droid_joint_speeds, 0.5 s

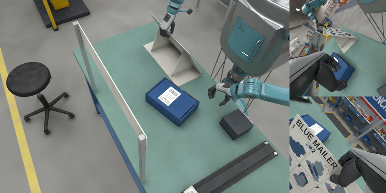R joints 91 61 -81 115 74 -79 45, 459 -258 235, -24 -4 -97, 96 17 -25, 12, tips 15 25 124, 21 52 125, 4 53 123. L joints 73 61 -70 106 98 -59 -47, 470 218 194, 17 2 -98, -14 99 0, 40, tips 15 -19 125, 21 -74 125, 4 -74 125. Torso joints 352. Base. Camera 1079 593 1135, -27 -49 -83, -88 48 0

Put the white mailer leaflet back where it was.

[0.00, 0.00, 0.00, 0.00, 0.00, 0.00, 0.00, 0.72, 0.000, 0.013, -0.001, -0.002, 0.001, -0.001, 0.000, 0.012, 0.002, 0.00, 0.00, 0.00, 0.00, 0.00, 0.00, 0.00, 0.58, 0.000, 0.000, 0.000, 0.000, 0.000, 0.000, 0.000, 0.000, 0.000, 0.000, 0.000, 0.000, 0.000]
